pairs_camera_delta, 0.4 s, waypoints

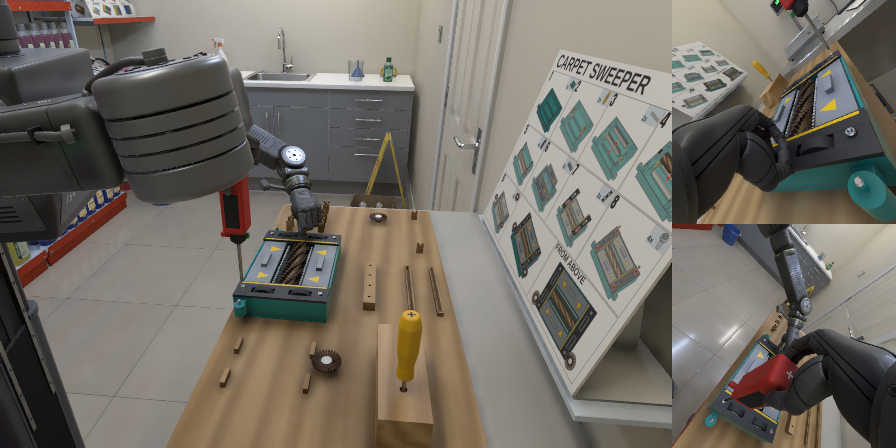R -175 -70 752, 2 90 44, 15 -44 89, 35, tips 14 14 104, 20 61 105, 6 62 105, -9 36 47, -18 35 43. L -77 31 1042, 10 99 13, -32 -9 94, 0, tips 14 -35 89, 17 -44 92, 6 -36 59, -9 -34 52, -18 -33 47. Base. Camera 548, 1 -90 -44

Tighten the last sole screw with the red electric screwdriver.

R: position x=+1 y=+4 z=+2 rotation rx=+0.0 ry=+0.0 rz=+0.1 grip=-15 thumb thumb_x=+5 thumb_y=+43 thumb_z=-20 index index_x=-2 index_y=-21 index_z=-7 middle middle_x=-1 middle_y=-22 middle_z=-10 ring ring_x=+0 ring_y=+0 ring_z=+0 little little_x=+0 little_y=+0 little_z=+0 | L: position x=+0 y=+4 z=+2 rotation rx=-0.3 ry=+0.0 rz=+0.0 grip=+1 thumb thumb_x=+0 thumb_y=+1 thumb_z=+0 index index_x=-1 index_y=+3 index_z=-1 middle middle_x=+0 middle_y=+0 middle_z=+0 ring ring_x=+0 ring_y=+0 ring_z=+0 little little_x=+0 little_y=+0 little_z=+0 | base forward=+0 left=+0 turn_left=+0.0
